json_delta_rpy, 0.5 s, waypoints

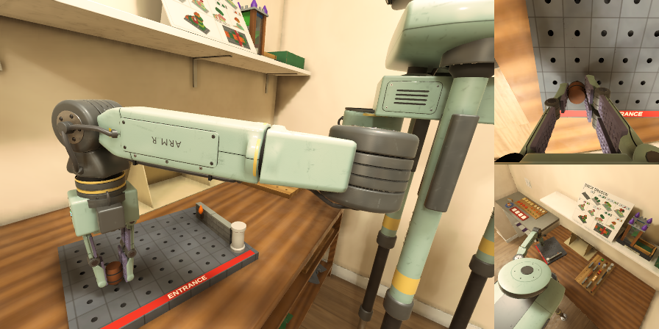R 584 465 61, 0 0 -100, -38 -92 0, 24. Base. Camera 254 662 355, 41 -87 -28, -90 -44 6

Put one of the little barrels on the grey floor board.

{"arm": {"position": {"x": 0.0, "y": 0.0, "z": -22.4}, "rotation": {"roll": 0.0, "pitch": -0.1, "yaw": 0.0}, "grip": 0.00}, "base": {"forward": 0.0, "left": -0.2, "turn_left": 0.0}}
